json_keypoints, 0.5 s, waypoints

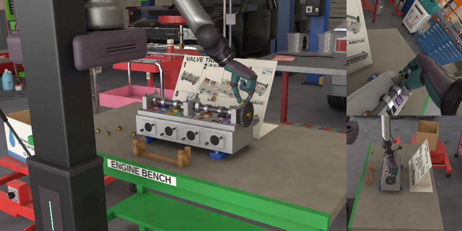R 465 -225 176, 1 0 -100, 44 -90 0, 3, tips 16 33 124, 16 57 125, 6 45 63, -11 42 56, -22 42 51. Base. Camera -735 -825 499, 77 57 -27, 59 -81 -3
{"arm": {"points": [463.8, -225.1, 296.4, 459.6, -214.5, 176.4, 469.6, -235.0, 176.4], "thumb": [16.0, 33.2, 124.2], "index": [16.0, 56.9, 125.0], "middle": [6.1, 45.2, 62.9], "ring": [-10.5, 42.5, 56.0], "little": [-22.1, 42.0, 51.1]}, "base": [0.0, 0.0, 0.000]}

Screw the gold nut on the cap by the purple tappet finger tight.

{"arm": {"points": [464.5, -223.1, 296.1, 471.9, -216.2, 176.1, 457.1, -229.7, 176.1], "thumb": [18.0, 47.4, 119.8], "index": [17.9, 44.2, 120.2], "middle": [6.1, 45.4, 63.1], "ring": [-10.7, 42.6, 55.6], "little": [-21.7, 42.1, 51.2]}, "base": [-0.1, 0.4, 0.000]}
